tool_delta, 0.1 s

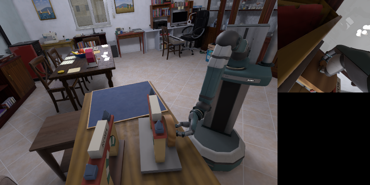R 130 528 466, -99 4 -11, 11 0 -99, 6, tips 15 36 123, 24 59 125, 6 56 124. Base. Camera 589, -5 53 85, 100 9 0

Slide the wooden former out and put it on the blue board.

R499500499500500500494t501513496i498490496m500495498 B500500500
